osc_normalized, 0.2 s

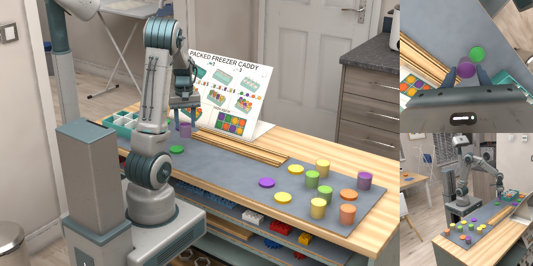R 427 174 110, -1 -1 -100, -76 66 0, 47. Base. Camera -840 -947 910, 69 57 -44, 63 -78 -2

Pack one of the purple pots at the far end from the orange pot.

[0.007, 0.278, 0.102, -0.005, -0.007, -0.001, 0.38, 0.000, 0.000, 0.000]
